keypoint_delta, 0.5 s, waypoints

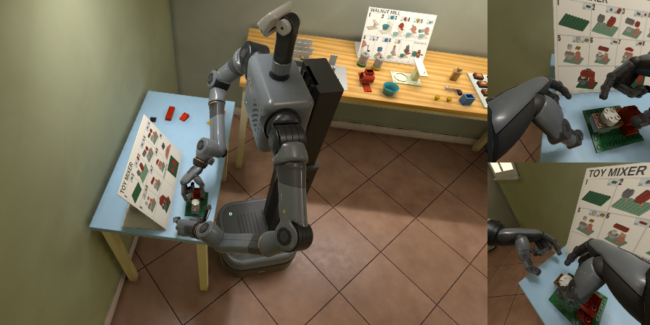R -119 1226 761, 26 78 -56, -94 9 -32, 28, tips 17 16 124, 26 77 125, 6 44 75, -13 40 66. L -137 1263 670, 4 76 64, 99 -12 8, 45, tips 17 -4 122, 27 -88 123, 6 -44 75, -13 -40 67. Base. Camera 1328, 6 79 62, 100 -7 0

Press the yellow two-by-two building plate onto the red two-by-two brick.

R500501500539495513461503487t500471498i503528499m500500500r500500500 L500500500505500500496501500t500500501i500500500m500500500r500500499
